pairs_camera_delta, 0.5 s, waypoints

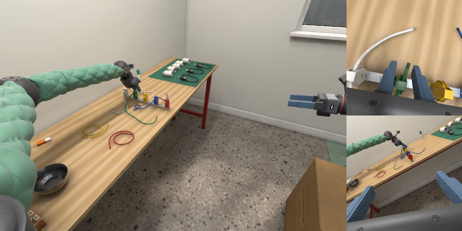R 452 -58 662, -82 -15 56, 58 -26 77, 110. L -239 -171 1155, 25 42 87, 89 27 -38, 28. Camera 1403, 0 -82 -58

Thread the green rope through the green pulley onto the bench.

R: position x=+0 y=+0 z=+1 rotation rx=+0.1 ry=+0.0 rz=+0.0 | L: position x=+2 y=-2 z=+3 rotation rx=-0.1 ry=-0.2 rz=-0.1 grip=-28
